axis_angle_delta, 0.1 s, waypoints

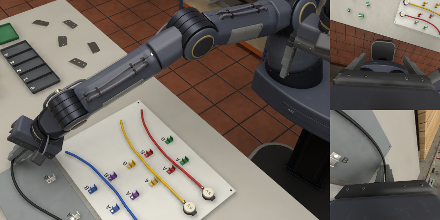R 774 -506 29, 48 -52 -71, 48 -52 71, 5. L 377 -9 289, 0 0 -100, 0 -100 0, 110. Camera 931 97 746, -52 -44 -73, -65 76 0

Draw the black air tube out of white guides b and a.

right position: 0.0 0.0 -0.1; rotation: 0.96 0.22 -0.19 0.8; gripper: 1.5
left position: 0.0 0.0 0.0; rotation: -0.61 -0.79 -0.07 0.1
